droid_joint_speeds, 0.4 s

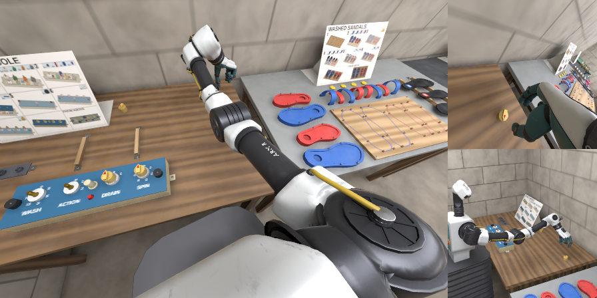R joints 72 0 38 -35 -90 65, 696 -329 135, 0 0 -100, 35 -94 -1, 44, tips 14 17 124, 24 77 125, 6 76 125, -10 40 66, -22 39 60. Torso joints 288. Base. Head -25 52. Camera 103 -40 553, 49 -26 -84, -42 -91 3

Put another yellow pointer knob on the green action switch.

[0.01, 0.00, -0.02, 0.00, 0.01, 0.01, 0.54, 0.000, 0.000, 0.000, 0.000, 0.000, 0.000, 0.000, 0.000, 0.000, 0.000, 0.000, 0.000, 0.000, 0.000, 0.000, 0.000, 0.021, -0.031, -0.041, 0.00, 0.00]
